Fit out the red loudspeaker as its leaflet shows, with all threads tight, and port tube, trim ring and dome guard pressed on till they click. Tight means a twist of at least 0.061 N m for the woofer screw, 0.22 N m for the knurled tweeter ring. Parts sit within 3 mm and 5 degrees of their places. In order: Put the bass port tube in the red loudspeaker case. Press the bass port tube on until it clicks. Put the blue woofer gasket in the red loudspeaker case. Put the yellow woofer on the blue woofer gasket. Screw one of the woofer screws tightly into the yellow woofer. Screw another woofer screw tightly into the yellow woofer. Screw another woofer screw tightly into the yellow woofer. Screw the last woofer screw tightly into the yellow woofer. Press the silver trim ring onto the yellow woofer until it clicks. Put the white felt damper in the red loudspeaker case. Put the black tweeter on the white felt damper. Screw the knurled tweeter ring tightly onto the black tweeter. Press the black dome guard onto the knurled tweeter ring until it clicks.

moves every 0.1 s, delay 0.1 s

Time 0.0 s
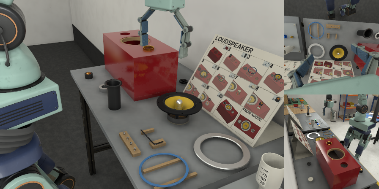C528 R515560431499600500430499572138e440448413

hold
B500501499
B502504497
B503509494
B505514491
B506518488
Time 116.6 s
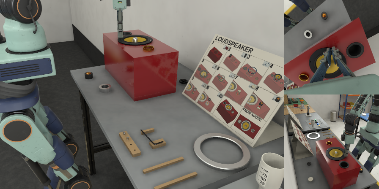C528 R474581563499600499497501600006e428458511

R500500499500559500500
R500500499500558500500
R500500499500558499500
R500500499500558499500
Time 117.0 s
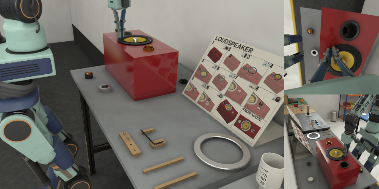C528 R474581563499600500575501566006e424458515

R500500499500554500500
R500500499500534500500
R500500499499512500500
hold
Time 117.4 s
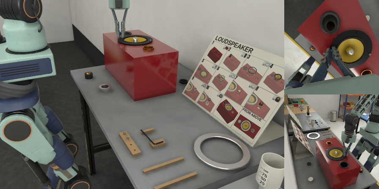C528 R474581563499600500600501500006e420459518

hold
R500500499500500500515
R500500499500500500509
hold
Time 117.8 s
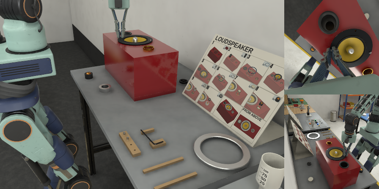C528 R474581563499600500600501498009e420459518

hold
R500500501500495500500
R500500500500475500500
R500500500500454500500
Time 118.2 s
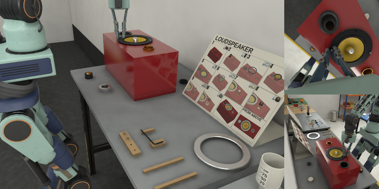C528 R474581563499600499600501501015e420459518

R500500500500445500500
R500500500500442500500
R500500500500442500500
R500500500500441500500
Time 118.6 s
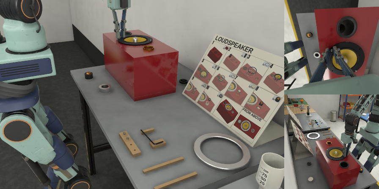C528 R474582563500600499572501570015e424458514

R500500500500442501500
R500500500499442501500
R501500500500442500500
R500500500500442500500
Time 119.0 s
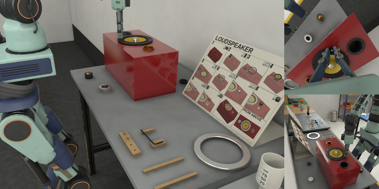C528 R474581563499600499492501600015e429458511

R500500500500442500500
R500500500500442501500
R500500500500442501500
R500500500500442500500
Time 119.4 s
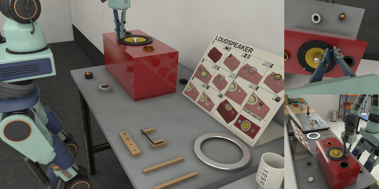C528 R474581563499600500418500558015e433458507

R500500500500442500500
R500500500500443500500
R500500500500442500500
R500500500500441500500
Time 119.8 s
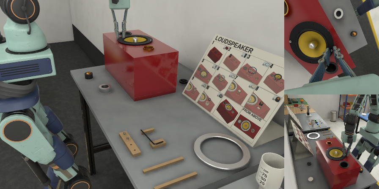C528 R474581563500600500403499476015e438459503

R500500500499441500500
R500500500499442500500
R500500500500442501500
R500500500500442501500
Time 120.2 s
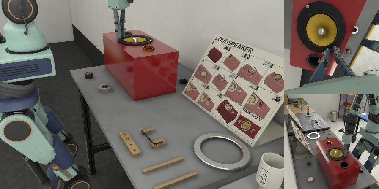C528 R474581563500600499457499409015e443460499

R500501500500442500500
R499500501500446500484
R500500500500466501500
R501500500500488500500
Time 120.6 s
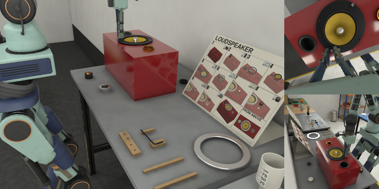C528 R474581563500600499540499408015e449462495

hold
hold
hold
R500500500500505500500
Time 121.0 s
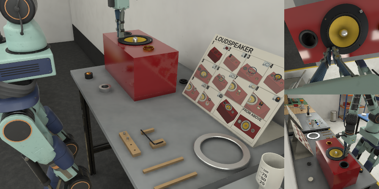C528 R474581563500600499550499413006e450463494

R499500500500525500500
R499500500500546500500
R500500500500556500500
R500500500500557500500
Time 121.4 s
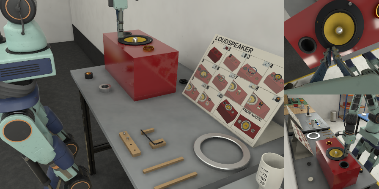C528 R474581563500600499515500401006e447462496

R500500500500558500500
R500500500500558500500
R500500500500558499500
R500500500500558499500
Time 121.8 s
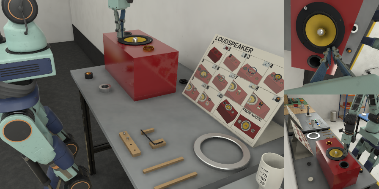C528 R474581563499600500435499424006e441460500

R500500500500558500500
R500500500500558500500
R500500500500558500500
R500500500500559500500
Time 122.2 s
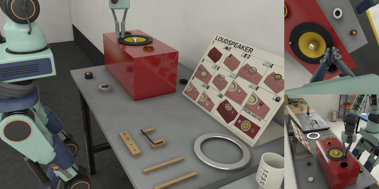C528 R474581563499600500400499501006e436458504

R500500500500559500500
R500500500500558500500
R500500500500559500500
R500500500500558500500
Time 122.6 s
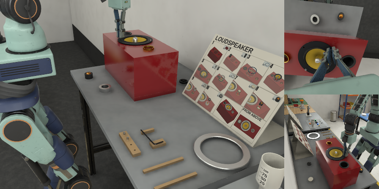C528 R474581563499600500437500578006e432458508

R500500500500558499500
R500500500499558499500
R500500500500559500500
R500500499500558500500
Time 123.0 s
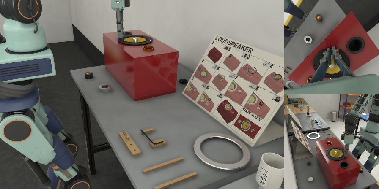C528 R474581563500600499519501598006e427458512

R500500499500558499500
R500500499500558499500
R500501499500558500500
R500501499500555500500
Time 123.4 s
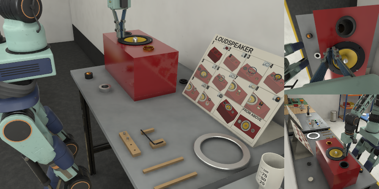C528 R474581563499600500587501549006e423458516

R500500499499534500500
R500500499499513500500
hold
hold
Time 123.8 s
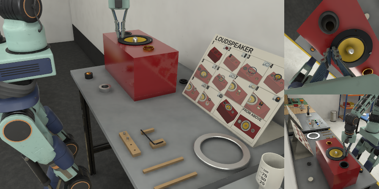C528 R474582563499600499600501498006e420459518

R500500499500499500514
R500500499500499500509
R500501500
hold
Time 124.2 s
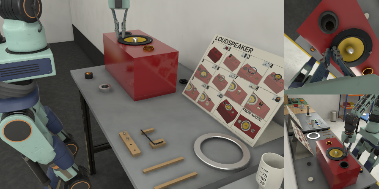C528 R474581563499600500600501498017e420459518

R500500501500496500500
R500500500500476500500
R500500500500454500500
R500500500500444500500
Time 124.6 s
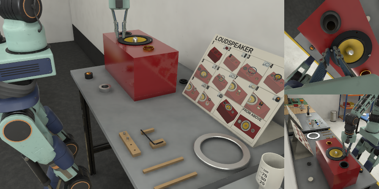C528 R474582563499600499599501514015e421459518

R500500500500442500500
R500500500500441500500
R500500500500442500500
R500500500500442501500
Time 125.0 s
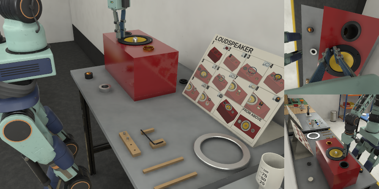C528 R474582563500600499554501584015e425458513

R500500500499442501500
R501500500500442500500
R500500500500442500500
R500499500500442500500
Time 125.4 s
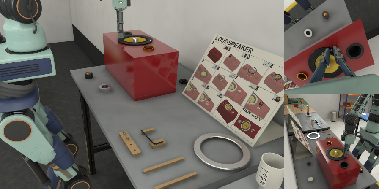C528 R474581563500600499471500596015e430458510

R500500500500441501500
R500500500500442501500
R500500500500443500500
R500500500500442500500
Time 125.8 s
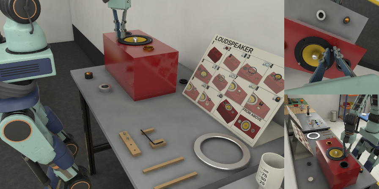C528 R474581563499600500408499539015e434458506

R500500500500441500500
R500500500500441500500
R500500500500442500500
R500500500499442500500
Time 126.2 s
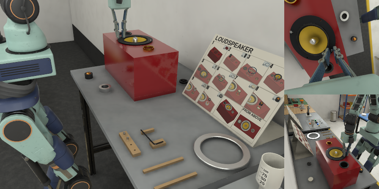C528 R474581563500600500411500454015e439459502

R500500500499442500500
R500500500500442501500
R500500500500442501500
R500501500500442500500
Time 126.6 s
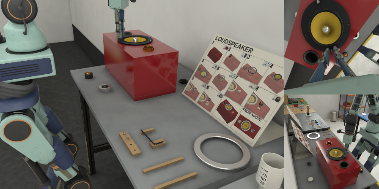C528 R474581563500600499477499403015e444461498

R499501501500447500484
R499501500500466501500
R500500500500487500500
hold
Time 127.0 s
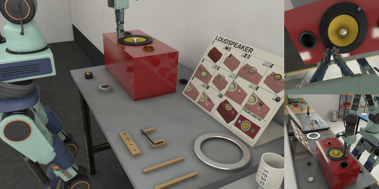C528 R474581563500600499548499412008e450463495

R500500500500504500500
R500500500500525500500
R500500500501547500500
R500500500500556500500
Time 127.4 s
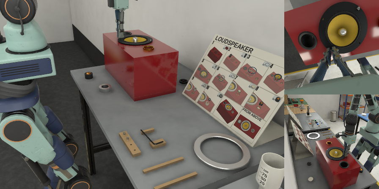C528 R474581563499600499536499407007e449462495

R501500500500558500500
R501500500500559499500
R500500500500558499500
R500500500499558500500
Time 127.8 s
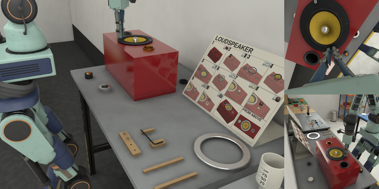C528 R474581563499600500453500412007e443460499

R500500500499558500500
R500500499500559500500
R500500499500558499500
R500500499500558499500
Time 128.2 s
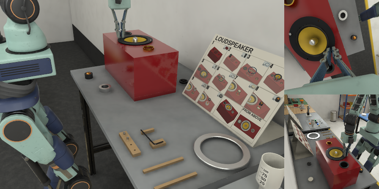C528 R474581563499600500402499480006e438459504

R500500499500558500500
R500500499500558500500
R500500499499558500500
R500500499500557500500
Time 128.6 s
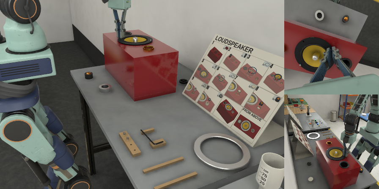C528 R474582563500600500422500562006e433458507

R499500499500557500500
R499500499500559500500
R499500499500559500500
R499500500500559500500
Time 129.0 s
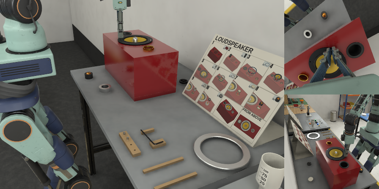C528 R474582563499600500497500600006e429458511

R499500500499558500500
R499500500499558500500
R500500500500557499500
R500500500500558499500
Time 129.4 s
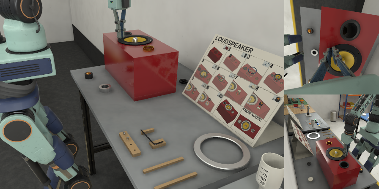C528 R474582563499600499575502566006e424458515

R500500500500555499500
R500500500500533500500
R500500500500512500500
hold
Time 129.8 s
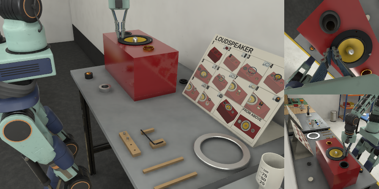C528 R474582563499600499600501500006e420459518

hold
R500500500500500500515
R500500500500500500509
hold
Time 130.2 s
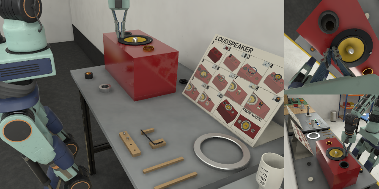C528 R474582563499600499600501499010e420459518

hold
R500500500500496500500
R500500500500476500500
R500500500500454500500
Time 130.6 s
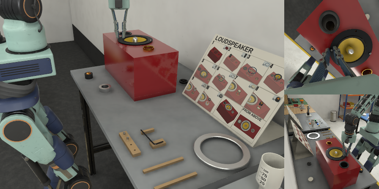C528 R474582563499600499600501506015e420459518

R500500500500444500500
R500500500500442500500
R500500500500442501500
R500500500500441501500
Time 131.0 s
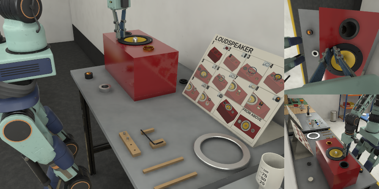C528 R474582563500600499564501577015e424458515

R501500501500441500500
R500500500500442500500
R500500500500442500500
R500499500500441501500
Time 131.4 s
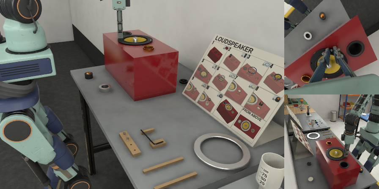C528 R474582563500600499481501598015e429458511

R500499500499442501500
R500500500500443500500
R500501500500443500500
R500500500500442500500
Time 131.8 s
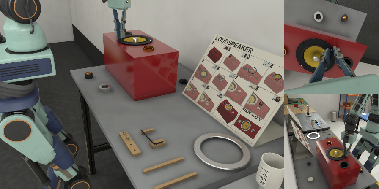C528 R474581563500600500413500549015e433458507

R500500501500441501500
R500500500500441501500
R500500500500442500500
R500500500500441500500
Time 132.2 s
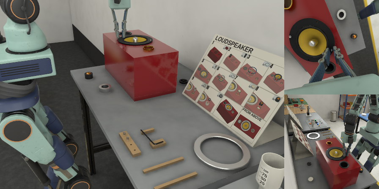C528 R474581563499600500407499464015e438459503

R500500500500442500500
R500501499500442500500
R500500499500443500500
R500500500500442500500
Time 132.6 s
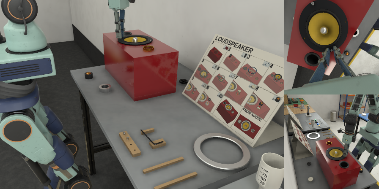C528 R474581563500600500467499406015e443460499

R500501501500442501500
R500501500500447501484
R500501500500466500500
R499501500500488500500
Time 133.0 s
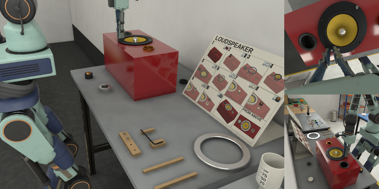C528 R474581563499600500545500411010e449463495

hold
R499500500500504500500
R499500500500523500500
R499500500500544500500
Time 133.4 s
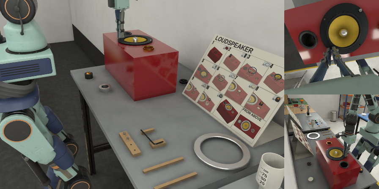C528 R474581563500600500544500410006e449463494

R499500500500554500500
R499500500500556500500
R500500500500556500500
R500500500500556500500
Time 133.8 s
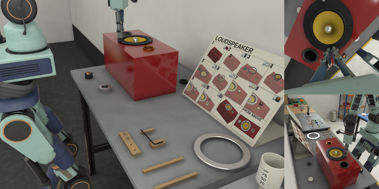C528 R474581563499600500467500406006e444460498

R500500500499555500500
R500500500499555500500
R500500500500555500500
R500500500500555499500
